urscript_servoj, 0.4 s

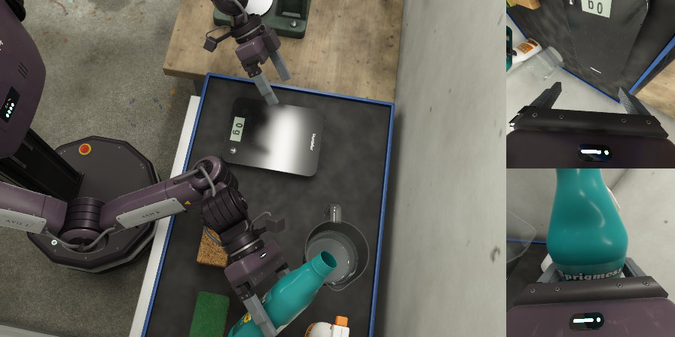R joints 52 1 -27 66 77 -39 117, 738 -324 173, 65 -74 -18, -43 -56 71, 97. L joints 119 51 -120 99 -30 7 150, 653 135 128, 58 -50 -64, 12 83 -54, 110. Torso joints 719. Camera 687 -364 1016, -6 33 -94, 98 18 0
servoj([0.9060, 0.0249, -0.4701, 1.1568, 1.3516, -0.6756, 2.0341]) # right
rq_move(31) # right
servoj([2.0830, 0.8867, -2.0979, 1.7352, -0.5164, 0.1204, 2.6211]) # left
rq_move(0) # left
set_torso([0.719])

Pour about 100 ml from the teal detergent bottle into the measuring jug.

servoj([0.9606, 0.0138, -0.5152, 1.0841, 1.3909, -0.6661, 1.9000]) # right
rq_move(55) # right
servoj([2.0848, 0.8891, -2.0977, 1.7380, -0.5173, 0.1202, 2.6211]) # left
